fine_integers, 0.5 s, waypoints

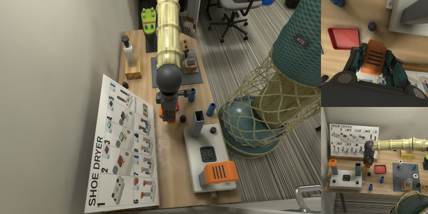R 761 0 121, 2 0 -100, 45 90 1, 49. Base. Camera 878 317 754, -13 -49 -86, -93 36 -7
76107,22,12123,7141,30398,67,4913,0,0,0

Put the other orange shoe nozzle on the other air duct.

73983,-417,18001,17053,26122,-636,3844,0,1,-4
